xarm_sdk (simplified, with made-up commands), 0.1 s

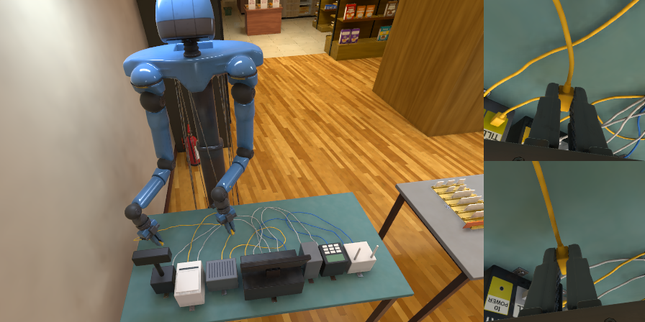R 455 -285 80, 18 33 -93, -86 50 1, 11. L 434 86 77, 32 19 -93, -50 87 0, 14. Base. Camera 1207 114 1195, -76 5 -64, 11 99 -5
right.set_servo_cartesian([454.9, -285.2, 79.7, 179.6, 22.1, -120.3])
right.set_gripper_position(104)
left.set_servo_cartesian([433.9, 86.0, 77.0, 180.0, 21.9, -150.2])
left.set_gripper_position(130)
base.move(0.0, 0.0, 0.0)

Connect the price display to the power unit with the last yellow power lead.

right.set_servo_cartesian([468.4, -288.7, 80.4, 180.4, 22.0, -129.0])
right.set_gripper_position(0)
left.set_servo_cartesian([452.9, 78.3, 79.7, 180.0, 21.9, -155.2])
left.set_gripper_position(0)
